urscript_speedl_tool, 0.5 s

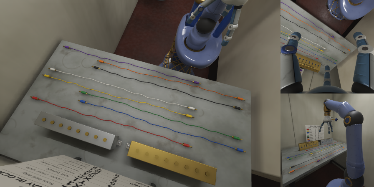R 264 329 385, 0 100 0, 97 0 -24, 142, tips 0 -82 147, 71 41 147, -71 41 147. Base. Camera 676, 2 94 35, 100 -2 0

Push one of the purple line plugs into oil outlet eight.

speedl(in_tool([0.000, 0.000, 0.000, 0.00, 0.00, 0.00]), a=5)
rq_move(0)
set_thumb([0.000, 0.000, 0.000])
set_index([0.000, 0.000, 0.000])
set_middle([0.000, 0.000, 0.000])
set_base([0.165, -0.134, -0.079])
